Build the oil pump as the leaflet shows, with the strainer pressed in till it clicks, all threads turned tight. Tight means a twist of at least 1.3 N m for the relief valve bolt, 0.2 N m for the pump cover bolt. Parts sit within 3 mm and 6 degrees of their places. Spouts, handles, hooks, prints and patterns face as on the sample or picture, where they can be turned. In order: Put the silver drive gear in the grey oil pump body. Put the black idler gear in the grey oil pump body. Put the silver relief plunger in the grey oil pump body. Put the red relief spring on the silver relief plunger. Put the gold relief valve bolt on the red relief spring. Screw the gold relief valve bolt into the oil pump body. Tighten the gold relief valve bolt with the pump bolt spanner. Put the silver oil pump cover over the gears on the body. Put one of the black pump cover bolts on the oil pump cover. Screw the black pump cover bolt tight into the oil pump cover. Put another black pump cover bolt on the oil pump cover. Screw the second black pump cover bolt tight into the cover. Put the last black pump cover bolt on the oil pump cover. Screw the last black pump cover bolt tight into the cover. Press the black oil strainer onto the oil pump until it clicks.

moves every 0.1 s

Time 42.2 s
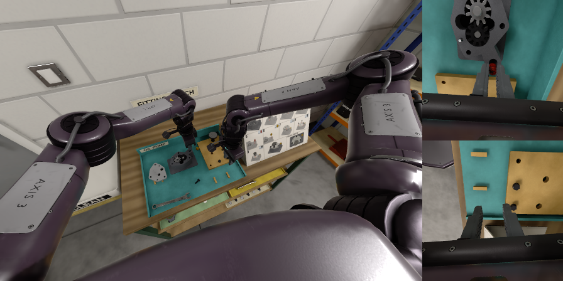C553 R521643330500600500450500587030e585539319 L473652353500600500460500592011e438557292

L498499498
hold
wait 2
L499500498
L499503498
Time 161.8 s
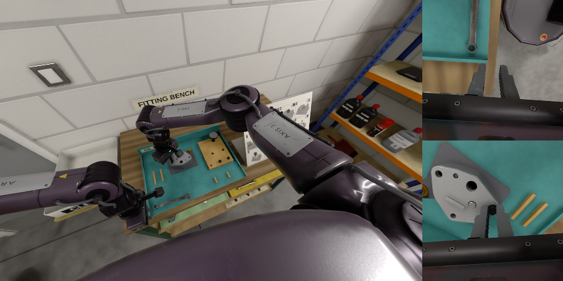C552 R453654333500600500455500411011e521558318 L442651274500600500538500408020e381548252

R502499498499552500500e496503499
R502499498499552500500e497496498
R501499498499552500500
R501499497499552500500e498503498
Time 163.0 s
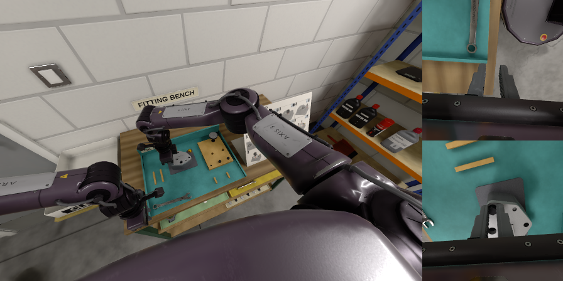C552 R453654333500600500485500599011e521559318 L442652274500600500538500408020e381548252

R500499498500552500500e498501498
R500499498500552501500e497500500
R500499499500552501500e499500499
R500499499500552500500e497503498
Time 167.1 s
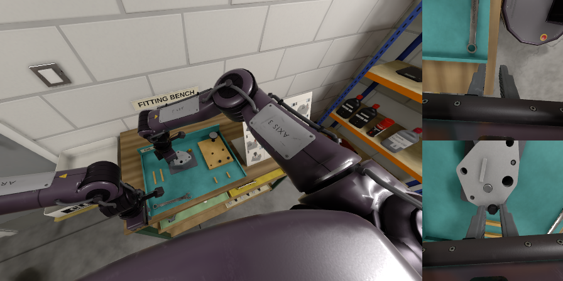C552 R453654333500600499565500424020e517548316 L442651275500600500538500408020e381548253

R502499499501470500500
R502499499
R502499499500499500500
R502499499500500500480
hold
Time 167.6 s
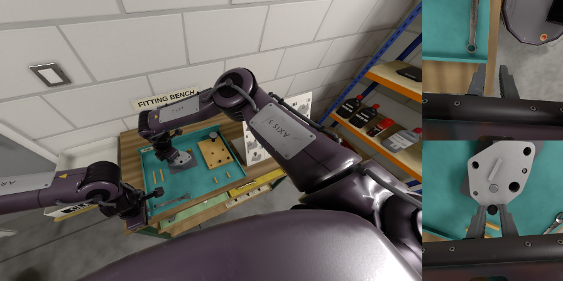C552 R453654333500600500583500444020e517547316 L442651275500600500538500408020e381548253

hold
hold
R501500499500504500500
R501500499500523500500
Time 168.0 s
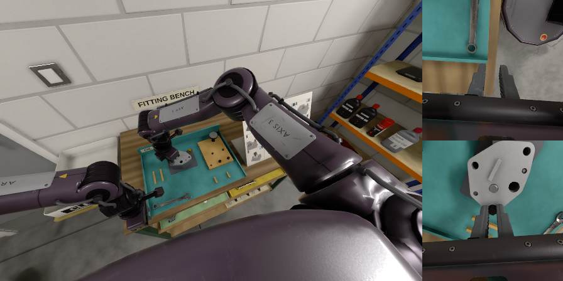C552 R453654333500600500582500442011e517547316 L442651275500600500538500408020e381548253

R501500499499542500500
R501500499499550500500
R501500499500552500500
R501500499500552500500
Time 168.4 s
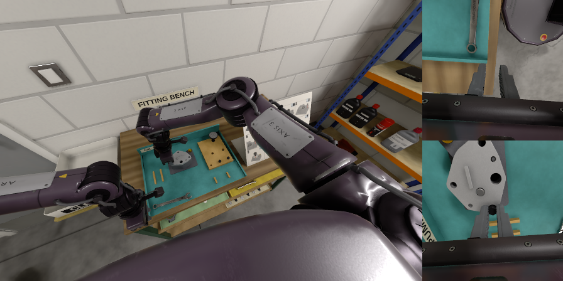C552 R453654333500600500533500406011e519553317 L442651275500600500538500408020e381548253

R501500499499552500500
R502500498500552500500
R502500498500552500500e502509499
R502500498499552500500e497502499
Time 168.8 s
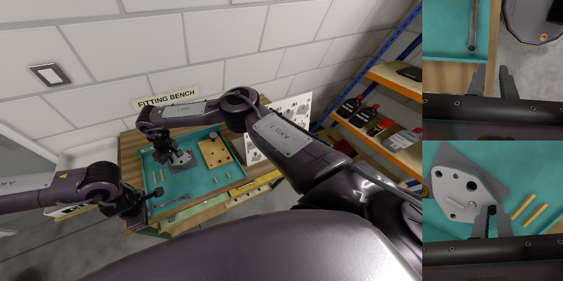C552 R453654333500600500446500416011e521559318 L442651275500600500538500408020e381548252

R501500498500552500500e497501498
R501500498500552500500e497502498
R501500498499552501500e499499499
R501500498500552500500
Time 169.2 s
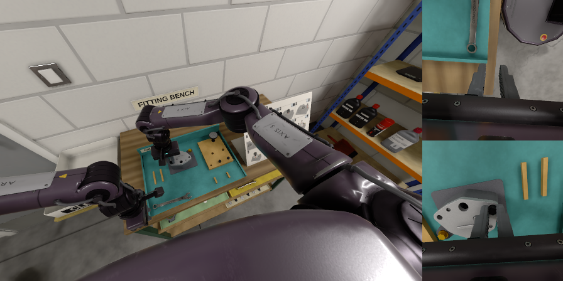C552 R453654333500600500402500481011e520558318 L442651275500600500538500408020e381548252

R501500498500552500500e499503498
R501500498499552501500e498498500
R501500498500552500500
R501500498500552500500e500503498
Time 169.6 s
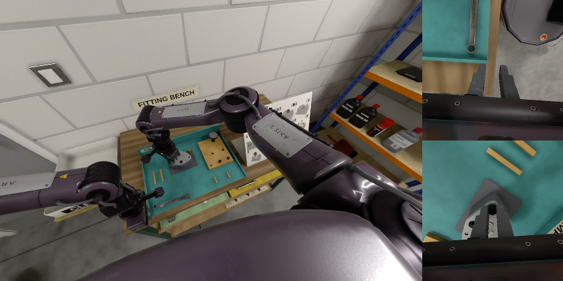C552 R453654333500600500418500557011e520559318 L442651275500600500538500408020e381548252

R501500498499552501500e497498500
R501500498500552501500
R500500498500552501500e500502499
R500500498500552501500e497498499
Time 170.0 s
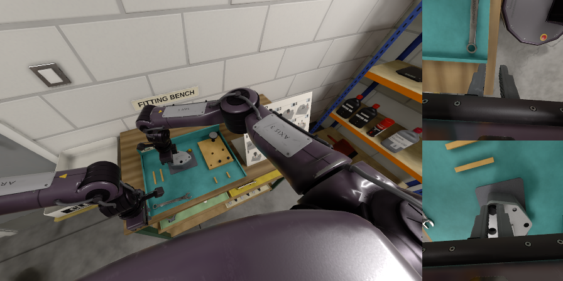C552 R453654333500600500485500599011e520559318 L442651275500600500538500408020e381548252

R500500498500552501500e499501499
R500500498500552501500e498503500
R500500499500552501500e499500499
R500500499500552501500
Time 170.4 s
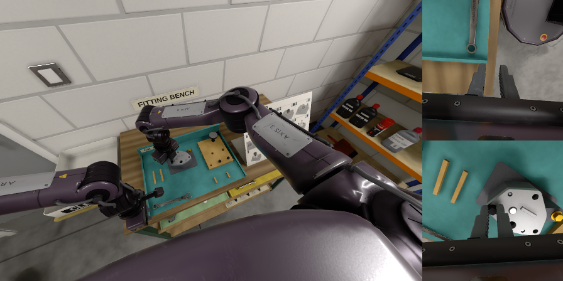C552 R453654333500600500560500580011e520559318 L442651275500600500538500408020e381548252

R501500499500549501510
R501500499500530501509
hold
hold
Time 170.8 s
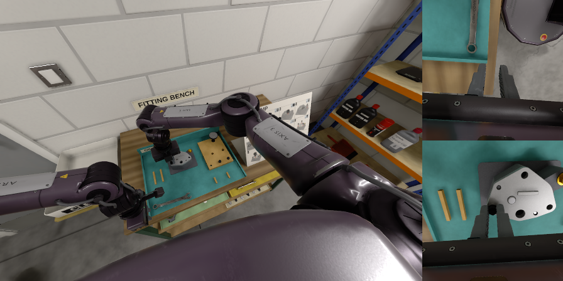C552 R453655333500600500590500544011e521562318 L442652275500600500538500408020e381548252

hold
hold
hold
R501499500500500500500
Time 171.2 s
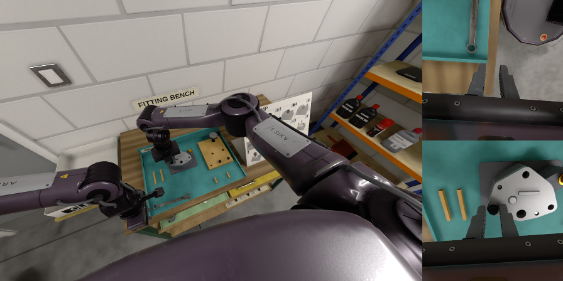C552 R453655333500600500590500544020e521562318 L442652275500600500538500408020e381548253

hold
hold
hold
R502499499500478501500e496492501
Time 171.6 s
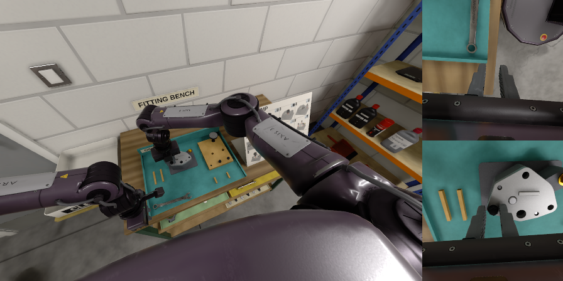C552 R453655333500600500588500548020e521562317 L442652275500600500538500408020e381548253

R502499499500455501500
R501499499501448500500
R501499499501448500500
R502499499500448500500
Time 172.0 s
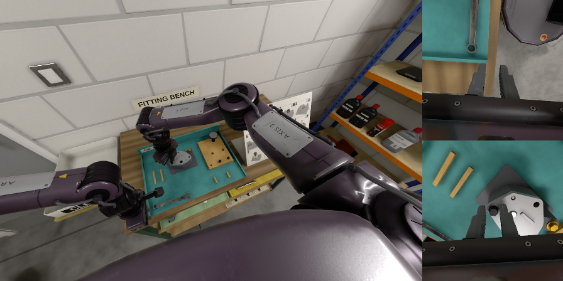C552 R453654333500600500527500596020e520556318 L442651275500600500538500408020e381548253

R502499499500448500500e493486497
R501499499500448500500
R501499500500448500500
R501499499500448500500
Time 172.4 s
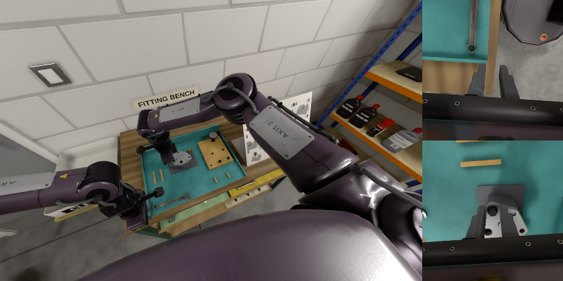C552 R453654333500600500458500591020e517550316 L442651275500600500538500408020e381548253

R502499499500448501500e498496499
R502499499500448501500e500501500
R502500500500449500500e497502500
R501499499501449500500e498502500
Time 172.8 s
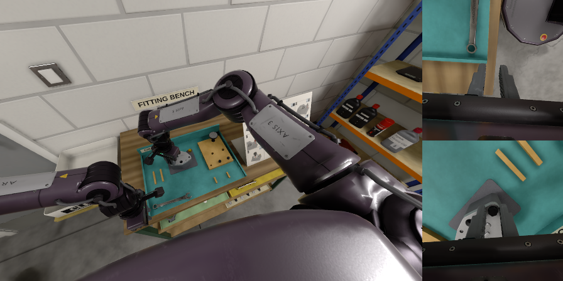C552 R453654333500600499406500533020e517549316 L442651275500600500538500408020e381548253

R501498499501448501500e500501500
R501499499500448500500e497501499
R501500500500448500500e497503500
R501500499500448500500e498502500
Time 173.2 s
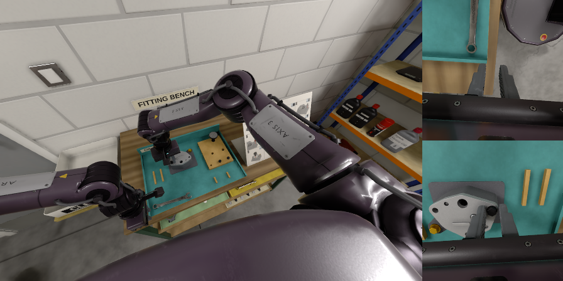C552 R453654333500600500416500446020e517548316 L442651275500600500538500408020e381548253

R502499499500448500500e497499499
R502499499500448500500e498502500
R501499500500448501500e499502500
R501499499500448501500e500502501
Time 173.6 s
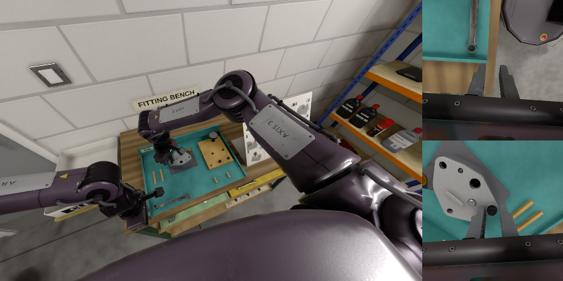C552 R453654333500600499471499404020e517548316 L442651275500600500538500408020e381548253

R501499499501448500500e497500499
R502499499500448500500e497500499
R501499499500448500500e498502500
R502499500500448500500e498503499
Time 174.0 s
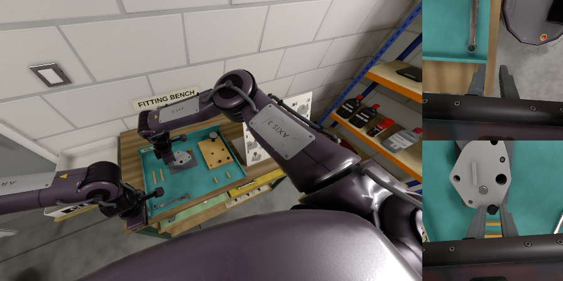C552 R453654333500600500557500418020e517548316 L442651275500600500538500408020e381548253

R502499499500451500500
R501499499500470501500
R501499499500490500500
hold
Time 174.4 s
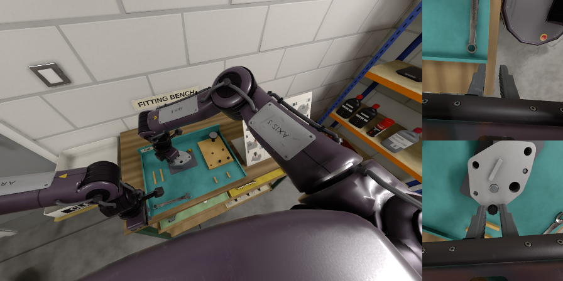C552 R453654333500600500583500445020e516546316 L442651275500600500538500408020e381548253

R502499499500500500480
R502500499
hold
hold
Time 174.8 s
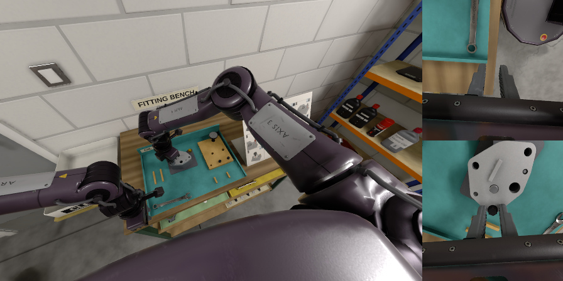C552 R453654333500600500583500444019e516546316 L442651275500600500538500408020e381548253

hold
hold
R501499499500504500500
R501499499500523500500
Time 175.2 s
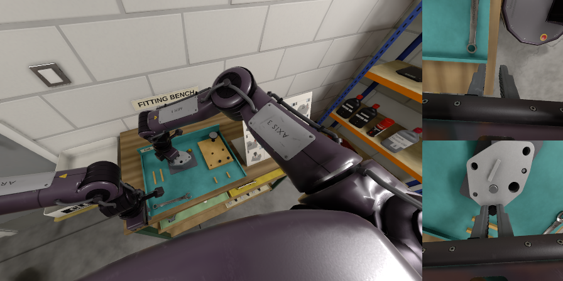C552 R453654333500600500582500442011e516547316 L442651275500600500538500408020e381548253

R501499499500542500500
R501499499500550500500
R501499499500551500500
R501499499500552500500
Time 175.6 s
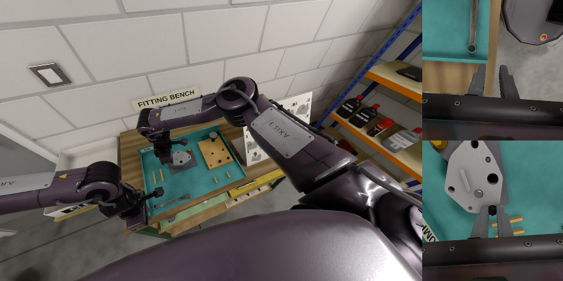C552 R453654333500600500514500401011e519552317 L442651275500600500538500408020e381548252

R501499498500552500500
R501499498500552500500
R501499498500551500500
R501499498500551500500e500508498
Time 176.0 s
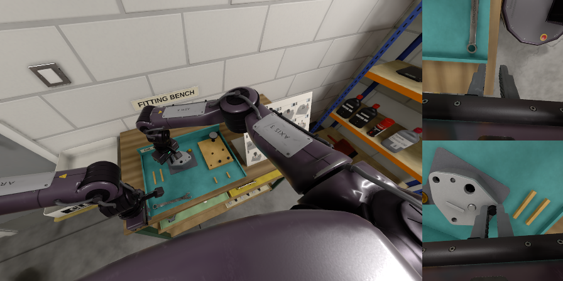C552 R453654333500600500439500421011e521559318 L442651274500600500538500408020e381548252

R501499498500552500500e497500498
R501499498500552500500e498500498
R501499498499551500500e499502498
R501499498499551500500e498500498
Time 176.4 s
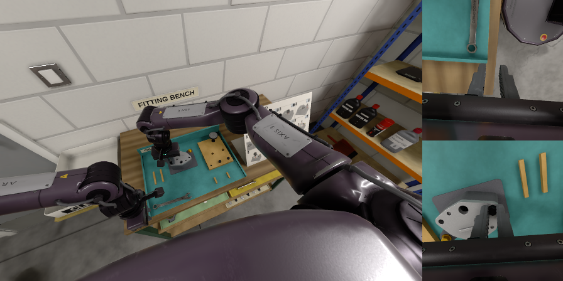C552 R453655333500600500402500479011e521560318 L442652274500600500538500408020e381548252

R501499498500552500500e498501498
R501499498499552500500e497503499
R501499498499552500500e498500498
R501499498500552500500e499501498
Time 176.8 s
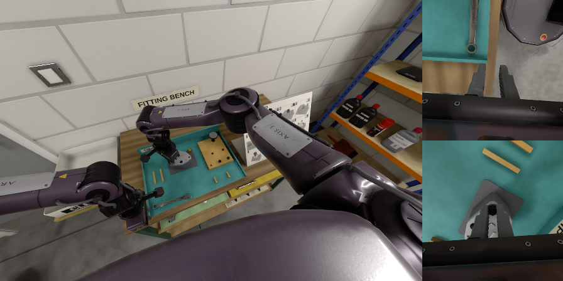C552 R453654333500600500417500556011e520559318 L442651274500600500538500408020e381548252

R501499498500552500500e499501498
R501499498500551500500e498499498
R501499498500551500500e499501498
R501499498500552500500e499502498
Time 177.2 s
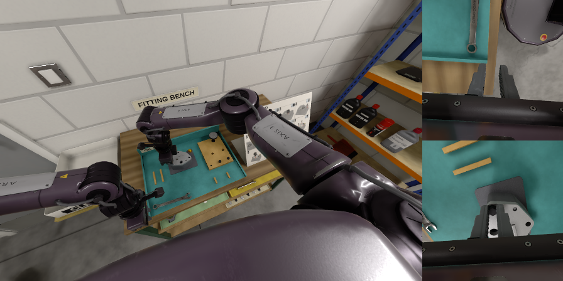C552 R453655333500600500491500600011e521560317 L442652274500600500538500408020e381548252

R501499498500552500500e498500498
R501499498500552500500e499501498
R501499499500548500510e499501498
R501499499500530500509
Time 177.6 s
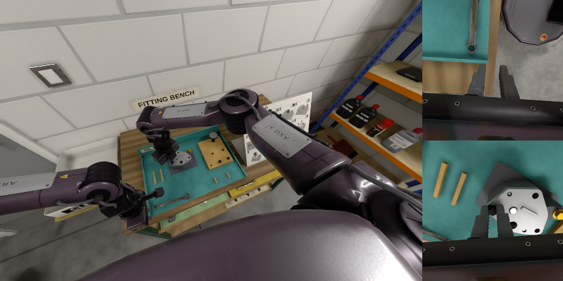C552 R453655333500600500560500580011e520560318 L442652274500600500538500408020e381548252

hold
R501499499
R502499499500500500500
hold
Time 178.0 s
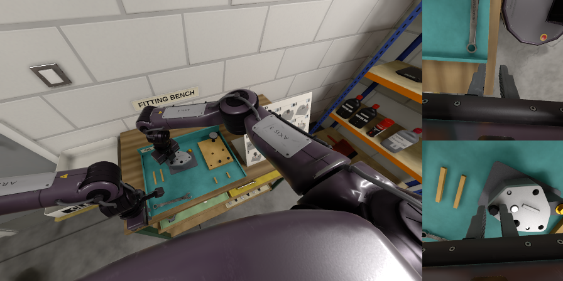C552 R453655333500600500563500578020e520560318 L442652275500600500538500408020e381548253

hold
hold
hold
R501499499500477501500
R501499500500453501500e496487499
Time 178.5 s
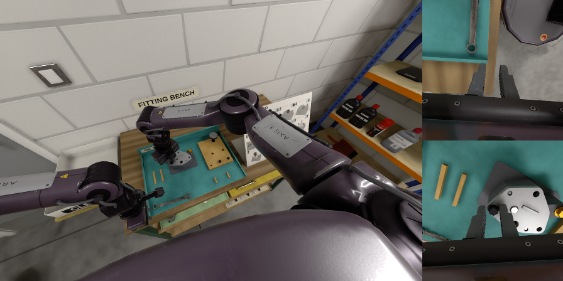C552 R453655333500600500559500581020e521559318 L442652275500600500538500408020e381548253

R501499500500446500500
R501499499500446500500
R501499499501446501500
R502499499501446501500e494483496
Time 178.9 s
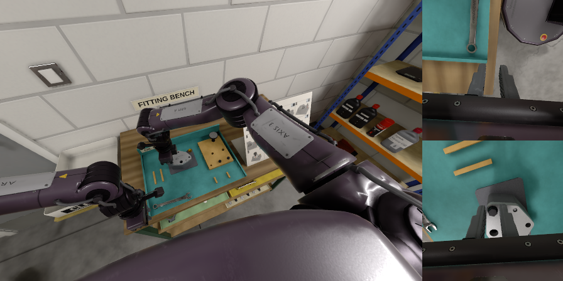C552 R453654333499600500470500595020e519552317 L442651275500600500538500408020e381548253

R502499499500446500500e492488496
R502499499500446500500e496498498
R502500499500447500500e497501498
R501499500500446500500e497503499
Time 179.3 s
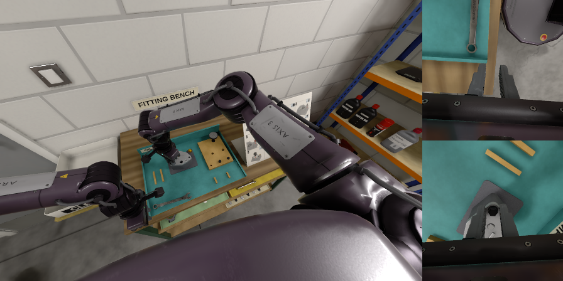C552 R453655333500600499409500542020e517549316 L442652275500600500538500408020e381548253

R501499499501446501500e498502499
R502499499501446501500e500500499
R502500499500446500500e497502498
R501499499500446500500e498503500
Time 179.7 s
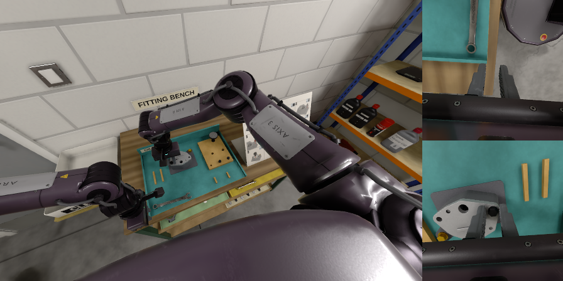C552 R453655333500600500408500461020e517549316 L442651274500600500538500408020e381548253

R500497500500446501500e498499499
R502500499500446500500e497501499
R501500499501445500500e497502499
R501499499500446500500e497502500
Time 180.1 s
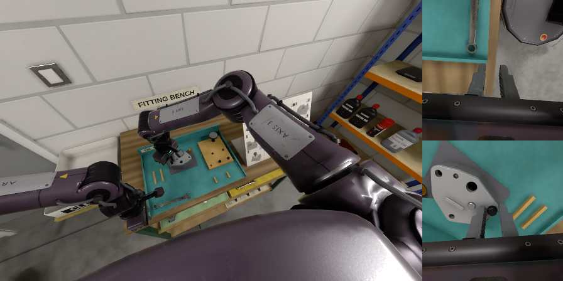C552 R453655333500600500468500405020e517549316 L442651275500600500538500408020e381548253

R501499499500446500500e498502500
R501499499500450501500e499501499
R502499500500469501500
R502499500500489500500
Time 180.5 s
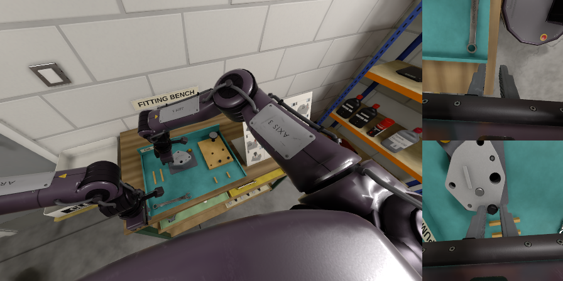C552 R453654333499600500535500406020e517548316 L442651275500600500538500408020e381548252

hold
R501499499500501500480
hold
hold
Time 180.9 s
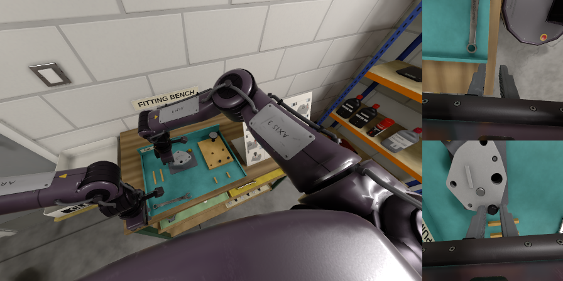C552 R453654333500600500536500407020e517548316 L442651275500600500538500408020e381548253

hold
hold
hold
R502499499500503500500
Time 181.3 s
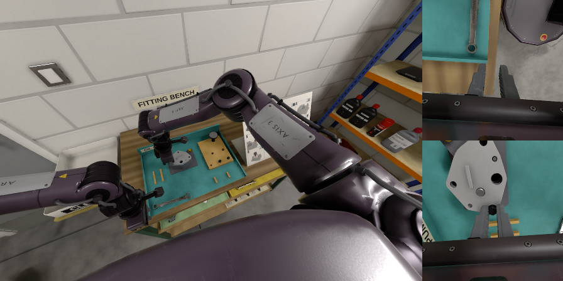C552 R453654333500600500535500407011e517548316 L442651275500600500538500408020e381548253

R502499499500521500500
R502499499500540500500
R502499499500548500500
R502499498500550500500
